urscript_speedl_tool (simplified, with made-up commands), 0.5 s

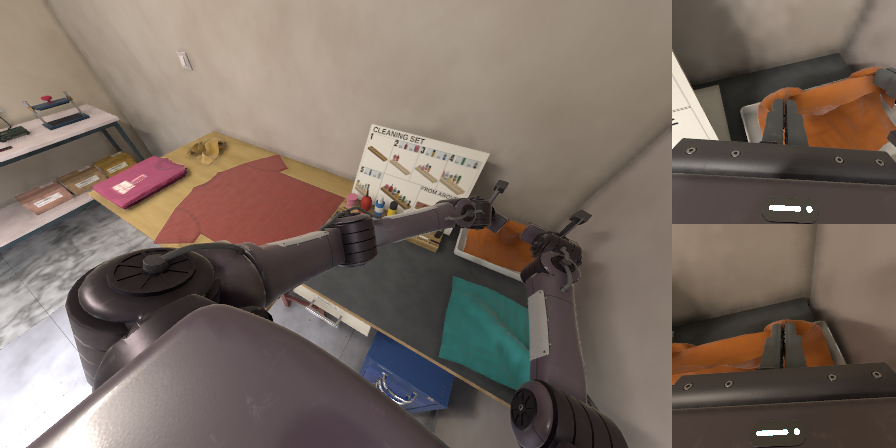R 621 525 428, 59 47 66, 75 0 -67, 3. L 495 525 500, 68 55 49, 58 0 -81, 2. Base. Head 38 48. Camera 643, 0 75 66, 100 0 0

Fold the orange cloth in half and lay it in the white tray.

right: speedl(in_tool([-0.060, 0.030, -0.020, 0.00, -0.35, -0.01]), a=5)
right: rq_move(247)
left: speedl(in_tool([-0.057, 0.038, -0.010, -0.04, -0.12, 0.02]), a=5)
left: rq_move(248)
set_base([0.000, 0.000, 0.000])
set_head([0.00, 0.00])
